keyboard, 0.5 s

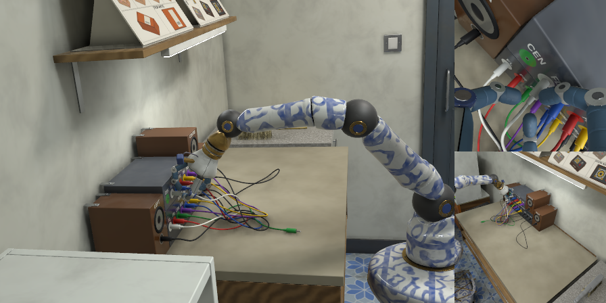R -170 551 1375, -60 79 12, -9 -21 97, 27, tips 0 -20 133, 17 10 133, -21 12 133. Base. Camera 687, -3 30 95, 100 8 0

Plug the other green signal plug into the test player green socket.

> d25 r24 s6 x2 middle 3 -1 0
